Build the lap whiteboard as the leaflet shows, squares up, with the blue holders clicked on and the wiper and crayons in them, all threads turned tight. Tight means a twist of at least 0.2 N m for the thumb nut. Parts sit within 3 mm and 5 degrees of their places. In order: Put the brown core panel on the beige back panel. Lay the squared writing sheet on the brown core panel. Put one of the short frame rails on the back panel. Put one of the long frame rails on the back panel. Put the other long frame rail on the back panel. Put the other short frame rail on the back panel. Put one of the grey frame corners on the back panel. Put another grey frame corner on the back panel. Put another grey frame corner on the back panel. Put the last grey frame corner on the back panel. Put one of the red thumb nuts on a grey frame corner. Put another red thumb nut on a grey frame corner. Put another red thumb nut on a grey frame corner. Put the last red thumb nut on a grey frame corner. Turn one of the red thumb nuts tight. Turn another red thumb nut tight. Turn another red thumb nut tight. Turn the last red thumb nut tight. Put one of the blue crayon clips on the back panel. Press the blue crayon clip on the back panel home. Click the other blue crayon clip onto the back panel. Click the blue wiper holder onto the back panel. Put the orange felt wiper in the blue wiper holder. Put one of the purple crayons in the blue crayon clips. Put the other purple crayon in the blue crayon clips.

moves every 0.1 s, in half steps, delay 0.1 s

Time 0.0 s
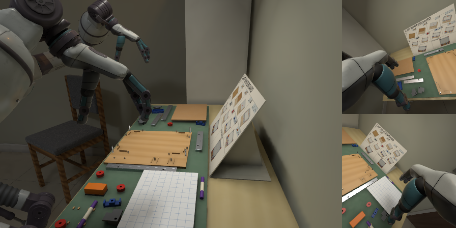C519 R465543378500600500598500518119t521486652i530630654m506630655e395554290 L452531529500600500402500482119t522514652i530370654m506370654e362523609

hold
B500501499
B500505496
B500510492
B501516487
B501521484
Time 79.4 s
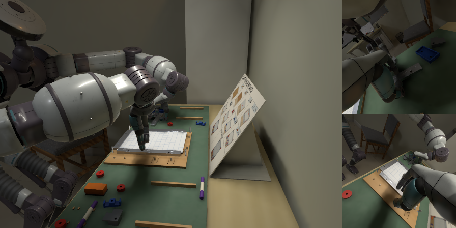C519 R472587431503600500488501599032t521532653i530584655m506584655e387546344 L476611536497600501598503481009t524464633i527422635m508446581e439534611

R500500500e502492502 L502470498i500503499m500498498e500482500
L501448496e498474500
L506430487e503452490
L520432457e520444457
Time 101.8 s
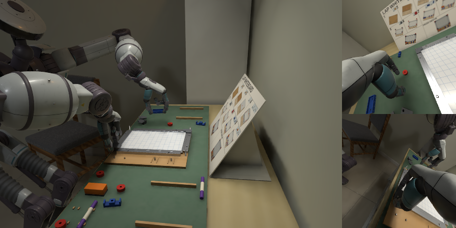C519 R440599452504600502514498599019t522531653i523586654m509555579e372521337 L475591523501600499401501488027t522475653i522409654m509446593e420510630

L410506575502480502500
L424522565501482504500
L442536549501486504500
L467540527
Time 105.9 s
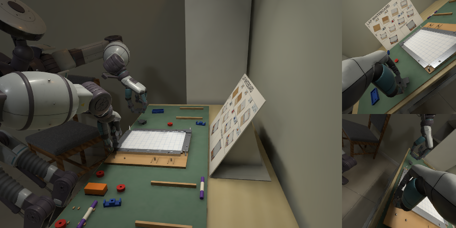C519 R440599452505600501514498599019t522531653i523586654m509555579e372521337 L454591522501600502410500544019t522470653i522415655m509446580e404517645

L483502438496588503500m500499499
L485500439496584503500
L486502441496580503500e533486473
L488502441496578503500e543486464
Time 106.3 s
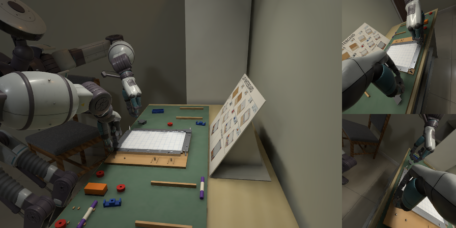C519 R440599452504600501514498599019t522531653i523586654m509555579e372521337 L450591510500600501451499587020t522470653i522415655m509445579e409516642

L488502443498576502500e552494456
L488506447498574502500e558510451
L489510451498568502500e557514449
L491516463498548502500
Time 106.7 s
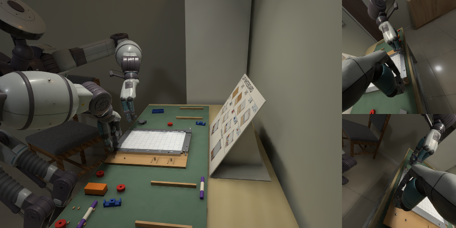C519 R440599452504600501514498599019t522531653i523586654m509555579e372520337 L447591499501600501501499600020t522470653i522415655m509445579e420515632

L495518478498526502500
L499514492498512502500
L500508498
L500506498500502500500
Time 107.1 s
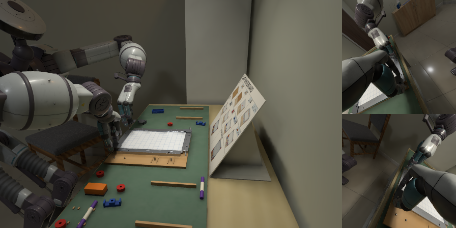C519 R440599452504600501514498599019t522531653i523585654m509555579e372521337 L447594497500600500514500599020t522470653i522415655m509445579e424518629

hold
hold
hold
L500508502496498499500
L500514502493496495500
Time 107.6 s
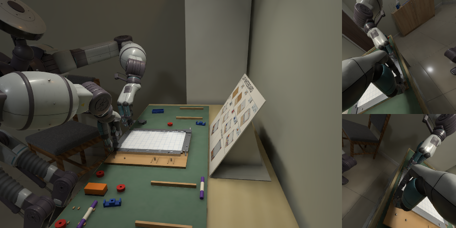C519 R440599452504600501514498599019t522531653i523586654m509555579e372521337 L447595496500600500514500599020t522470653i522415655m509445579e424519629

L498524502
L500528500
L500528500
L502520500498500500500
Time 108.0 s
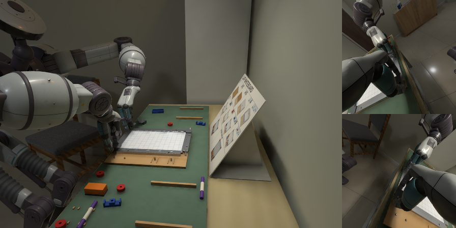C519 R440599452504600501514498599019t522531653i523586654m509555579e372521337 L447599496502600497512503599020t522470653i522415655m509445579e423522630

L500510500
hold
hold
L502500500500500500500
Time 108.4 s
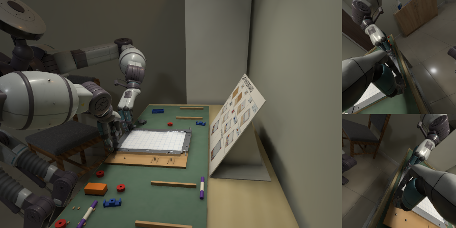C519 R440599452504600502514498599019t522531653i523586654m509555579e372521337 L447601496502600496512504599020t522470653i523415655m509445579e423523630

hold
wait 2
L500504500502500500500t500491499i502509498
Lt500496499i501504499
L500506500t500501500i500499500
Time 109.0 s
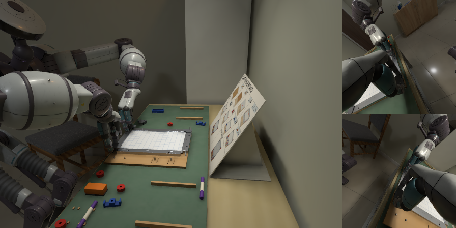C519 R440599452504600501514498599019t522531653i523586654m509555579e372521337 L447601496503600496512503599020t521471653i523415655m509445579e423523630

hold
hold
Lt501500500i499498500
Lt500502500i499496500
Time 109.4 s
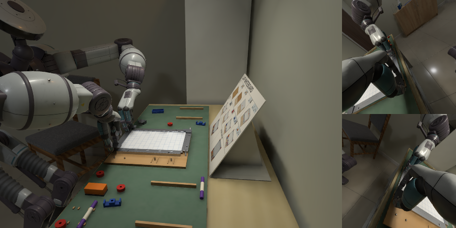C519 R440599452504600501514498599019t522531653i523586654m509555579e372521337 L447601496502600496512504599022t521472653i523415654m509445579e423523630

L500502500t500504499i499494500
L500488500t500504500i499493501
L502470500t500502500i499494501
L511448505500494500500t500499500i500498500m500501505e489476506
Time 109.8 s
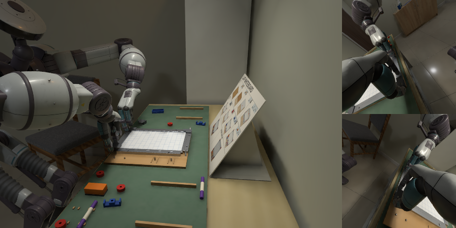C519 R440599452504600502514498599019t522531653i523586654m509555579e372521337 L447598496502600496512503599030t521476653i522408655m509445579e423522631

L524438511500486500500m500500507e482472515
L547452520500476500500t500499500i500501499m500500507e480480517
L564474525500468500500i500501500m500500508e482482515
L558494524500470500500m500500506
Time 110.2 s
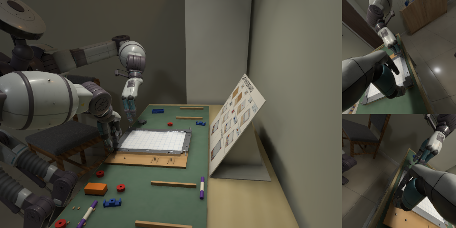C519 R440599452505600501514498599019t522531653i523586654m509555579e372520337 L455589500503600497497503600028t522475653i522409654m509445587e419517633

L539496517500480500500m500501505
L517500508500490500500m500500502
Lm500500502
hold
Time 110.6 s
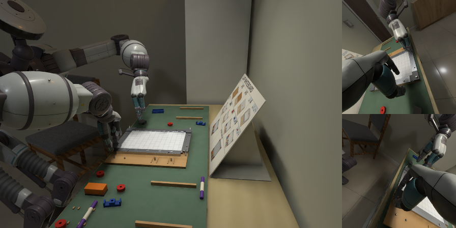C519 R440599452504600501514498599019t522531653i523585654m509555579e372520337 L460588502503600497487504599028t522475653i522409655m509446592e418517634

hold
Lt500501500i500498500m500500501
Lt500509502i501489502m499499511
Lt500523502i505475502m498483541
Lt500531500i510468499m496449557
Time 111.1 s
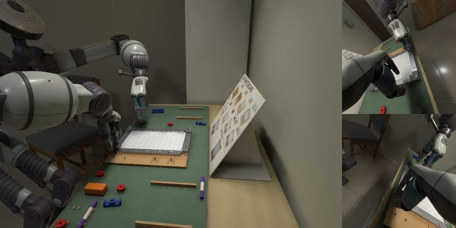C519 R440599452504600501514498599019t522531653i523585654m509555579e372520337 L460588502503600497487504599036t521480654i522402656m508446599e418517634

Lt500527498i508478498m500436548
Lt500519497i507485497m502447521
Lm503467504
Lm502484500
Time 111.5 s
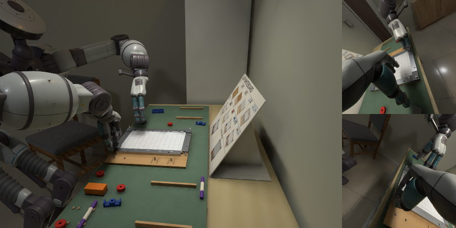C519 R440599452504600501514498599019t522531653i523585654m509555579e372520337 L460588502503600497488504599114t521511653i532372654m508382655e418517634

Lm501491500
L506502501500498500500t500492502i501505501m500507500
L513502504500494500500t500488502i500509501m500511500
L523504509500490500500t500486502i500511501m500511500
